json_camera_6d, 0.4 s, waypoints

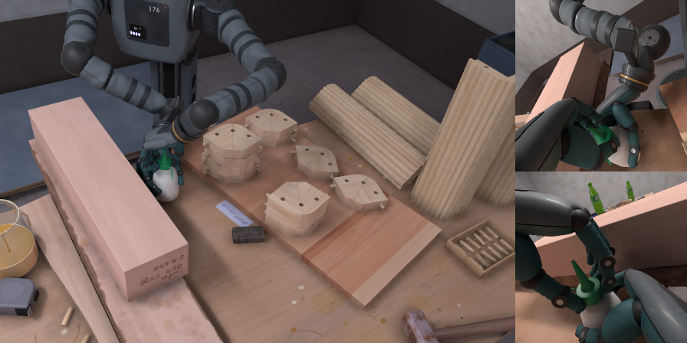R -226 39 1237, 43 89 -14, -82 32 -48, 45, tips 30 11 123, 24 68 125, 6 75 123, -10 44 55, -22 42 51. L -222 -18 1205, -11 74 66, 91 35 -24, 15, tips 31 -34 122, 21 -69 126, 2 -60 124, -12 -60 122, -28 -62 109. Camera 921, 10 -74 -67
{"right": {"position": [-0.226, 0.039, 1.237], "rotation": [0.381, -0.325, -0.866, -0.818, 0.317, -0.480], "gripper": 0.045, "thumb": [0.030, 0.011, 0.123], "index": [0.024, 0.068, 0.125], "middle": [0.006, 0.075, 0.123], "ring": [-0.010, 0.044, 0.055], "little": [-0.022, 0.042, 0.051]}, "left": {"position": [-0.222, -0.018, 1.205], "rotation": [0.408, -0.571, 0.713, 0.906, 0.348, -0.240], "gripper": 0.015, "thumb": [0.031, -0.034, 0.122], "index": [0.021, -0.069, 0.126], "middle": [0.002, -0.060, 0.124], "ring": [-0.012, -0.060, 0.122], "little": [-0.028, -0.062, 0.109]}}

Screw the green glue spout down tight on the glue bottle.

{"right": {"position": [-0.232, 0.051, 1.238], "rotation": [0.377, -0.322, -0.869, -0.817, 0.326, -0.475], "gripper": 0.030, "thumb": [0.019, 0.046, 0.116], "index": [0.023, 0.060, 0.122], "middle": [0.005, 0.064, 0.120], "ring": [-0.010, 0.043, 0.056], "little": [-0.022, 0.042, 0.051]}, "left": {"position": [-0.219, -0.021, 1.210], "rotation": [0.348, -0.607, 0.715, 0.932, 0.307, -0.193], "gripper": 0.001, "thumb": [0.020, -0.057, 0.113], "index": [0.021, -0.050, 0.120], "middle": [0.004, -0.055, 0.122], "ring": [-0.012, -0.060, 0.122], "little": [-0.028, -0.062, 0.109]}}
